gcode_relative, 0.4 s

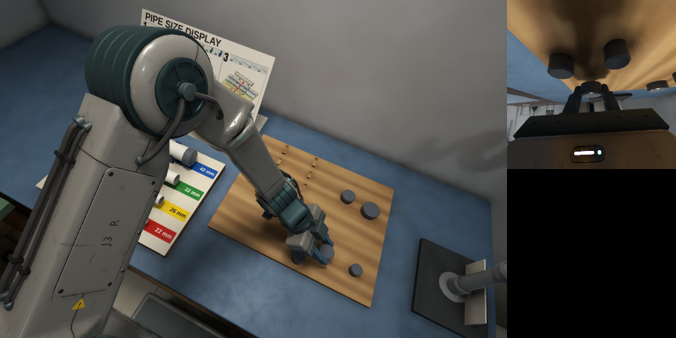R 488 -286 847, 0 -72 -70, 100 1 0, 37. Base. Camera 209 -158 1493, 53 17 -83, 43 -90 9

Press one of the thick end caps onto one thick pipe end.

G91 G1 X-2.0 Y48.5 Z27.2 A11.3 B1.1 C-0.3 S0.0
